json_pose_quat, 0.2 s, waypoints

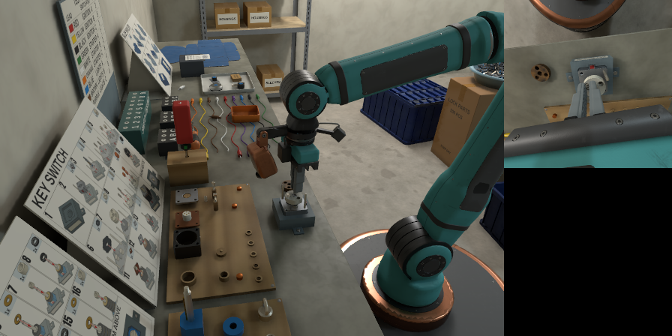R 403 -101 79, 0 0 -100, 15 99 0, 7. Camera 791 529 596, -34 -77 -54, -91 41 -1
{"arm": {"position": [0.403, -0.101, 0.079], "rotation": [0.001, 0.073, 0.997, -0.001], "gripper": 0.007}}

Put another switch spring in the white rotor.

{"arm": {"position": [0.403, -0.101, 0.071], "gripper": 0.000}}
